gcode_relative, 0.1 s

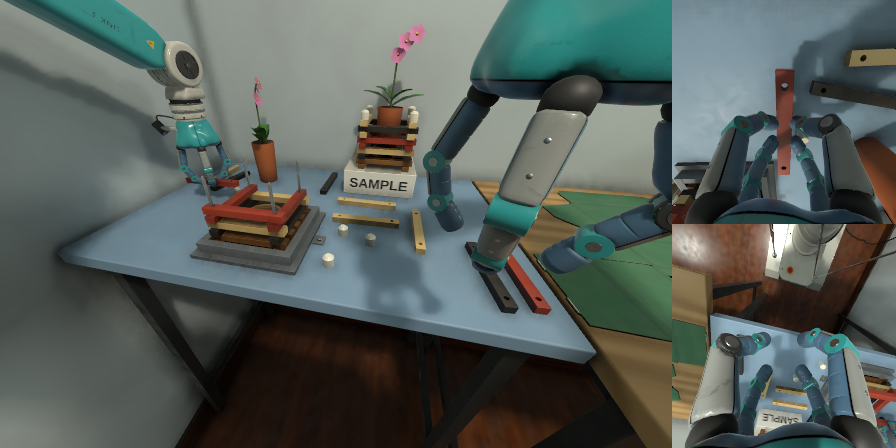R 301 -59 164, 1 0 -100, 50 86 1, 44, tips 0 -28 123, 28 0 123, 0 29 123, -28 0 123. L 583 409 52, 1 0 -100, 72 69 1, 20, tips 0 17 122, 16 0 122, 0 -17 122, -17 0 122. Base. Head 12 33. Camera 164 19 246, 82 18 -54, 22 -98 0

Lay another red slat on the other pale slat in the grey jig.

T1 G91 G1 X0.0 Y0.0 Z0.0 A0.0 B0.0 C0.0 S43.6
T2 G91 G1 X1.2 Y-17.5 Z14.1 A0.0 B0.0 C0.0 S5.9
